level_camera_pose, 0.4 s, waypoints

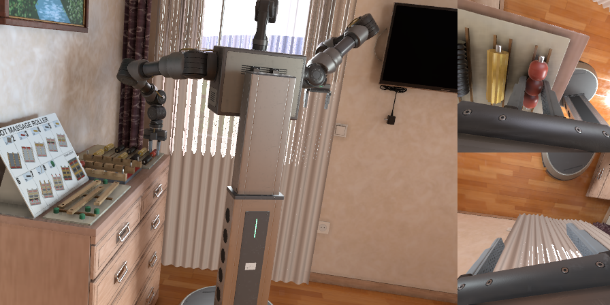R 485 254 2246, 0 100 0, -96 0 -26, 110. L -324 576 2165, 0 100 0, 100 0 -8, 27. Base. Camera 601, 3 24 97, 99 -11 0
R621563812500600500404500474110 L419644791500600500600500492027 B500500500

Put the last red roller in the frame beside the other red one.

L416631788500600500600500492000
